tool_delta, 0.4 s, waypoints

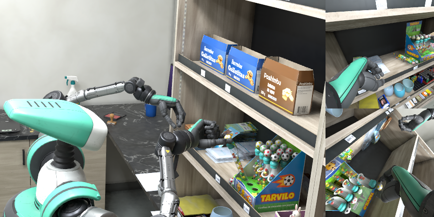R 230 555 1487, 100 -3 2, -2 1 100, 9, tips 15 31 124, 15 64 126, 7 45 62, -10 43 56, -22 42 51. L 85 621 1790, 37 81 -46, -93 30 -22, 5, tips 15 -37 125, 21 -57 125, 4 -57 125, -13 -57 122, -28 -60 109. Base. Camera 745, 2 30 95, 100 -5 0

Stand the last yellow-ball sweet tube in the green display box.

R499499507499505499491t501508498i501491497m500500500r500500500l500500500 L500500500500500500501t500500500i500500500m500500500r500500500l500500500 B500500500
